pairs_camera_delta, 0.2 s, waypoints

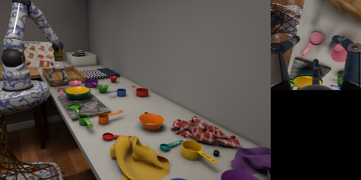R -555 -69 1426, -5 95 31, 89 -10 44, 93, tips 0 -55 147, 48 28 146, -47 27 146. Base. Camera 503, 4 -94 -33

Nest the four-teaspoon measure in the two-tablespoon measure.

position x=-1 y=+12 z=+5 rotation rx=+0.6 ry=-0.3 rz=+0.2 grip=+1 thumb thumb_x=+0 thumb_y=-1 thumb_z=+0 index index_x=+0 index_y=+0 index_z=+0 middle middle_x=-1 middle_y=+0 middle_z=+0 | base forward=+0 left=+0 turn_left=+0.0
